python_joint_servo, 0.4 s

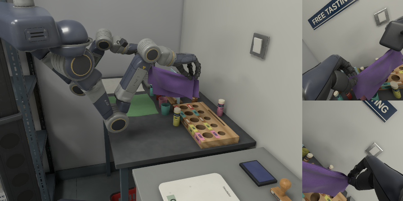R joints -2 34 22 123 -3 -87 -18, 521 -326 1121, 47 -19 -86, 86 -13 49, 1, tips 14 40 125, 21 53 126, 4 59 124, -13 49 122, -28 51 109. L joints -26 43 -30 106 -17 -90 47, 480 -125 1120, 41 -31 -86, -89 8 -45, 0, tips 16 -41 122, 21 -55 125, 4 -54 124, -12 -51 122, -28 -52 109. Torso joints 613. Base. Camera -214 -898 1451, 60 67 -44, 75 -66 3
right.servo_j([-0.032, 0.587, 0.384, 2.142, -0.044, -1.523, -0.316])
right.gripper.move(0.001)
right.move_thumb(0.014, 0.040, 0.125)
right.move_index(0.021, 0.053, 0.126)
right.move_middle(0.004, 0.059, 0.124)
right.move_ring(-0.013, 0.049, 0.122)
right.move_little(-0.028, 0.051, 0.109)
left.servo_j([-0.446, 0.751, -0.525, 1.855, -0.289, -1.566, 0.824])
left.gripper.move(0.000)
left.move_thumb(0.016, -0.041, 0.122)
left.move_index(0.021, -0.055, 0.125)
left.move_middle(0.004, -0.054, 0.124)
left.move_ring(-0.012, -0.051, 0.122)
left.move_little(-0.028, -0.052, 0.109)
torso.move(0.613)
base.move(0.000, 0.000, 0.000)

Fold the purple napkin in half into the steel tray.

right.servo_j([-0.031, 0.586, 0.384, 2.142, -0.043, -1.522, -0.317])
right.gripper.move(0.000)
right.move_thumb(0.016, 0.054, 0.121)
right.move_index(0.020, 0.041, 0.122)
right.move_middle(0.004, 0.059, 0.125)
right.move_little(-0.027, 0.051, 0.109)
left.servo_j([-0.446, 0.751, -0.525, 1.856, -0.289, -1.567, 0.824])
left.move_thumb(0.016, -0.046, 0.120)
left.move_index(0.020, -0.050, 0.123)
left.move_ring(-0.012, -0.052, 0.122)
left.move_little(-0.028, -0.053, 0.109)
base.move(-0.001, -0.006, 0.191)
